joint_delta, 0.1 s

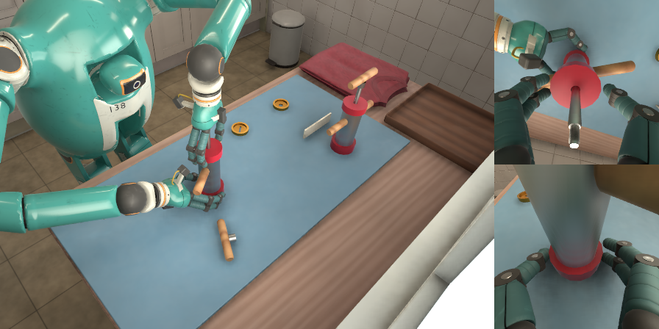R joints 57 62 -66 107 111 -22 43, 467 -51 894, 25 84 -48, 96 -28 0, 74, tips 0 -46 145, 12 45 147, -12 44 147. L joints 116 29 -87 77 -70 83 169, 471 -42 1038, 0 -1 -100, -15 99 -1, 77, tips 0 48 145, 12 -46 147, -12 -46 146. Torso joints 477. Base. Camera 893 -536 1683, -36 57 -73, 82 57 4

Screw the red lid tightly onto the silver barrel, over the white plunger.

R492511512506511492491520t500490500i500508500m500513500 L500500500500500500500501t500501500i500500500m500500500 B500500500
